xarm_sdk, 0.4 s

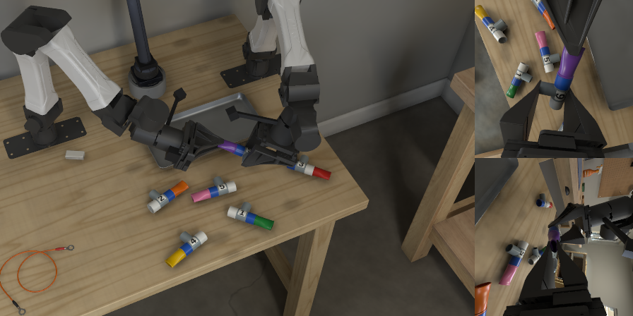R 346 46 928, 50 79 -36, 13 34 93, 11. L 393 96 905, -6 -39 -92, -86 49 -15, 45. Camera 1245 -395 2139, -54 30 -78, 44 90 4
right.set_servo_cartesian([346.1, 46.5, 927.8, 111.0, 3.5, 149.2])
right.set_gripper_position(129)
left.set_servo_cartesian([393.2, 96.3, 904.5, -170.6, -21.5, -123.2])
left.set_gripper_position(512)

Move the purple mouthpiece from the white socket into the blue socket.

right.set_servo_cartesian([345.2, 46.1, 926.0, 111.5, 11.0, 152.4])
right.set_gripper_position(75)
left.set_servo_cartesian([392.1, 96.3, 904.6, -170.9, -19.8, -123.1])
left.set_gripper_position(457)
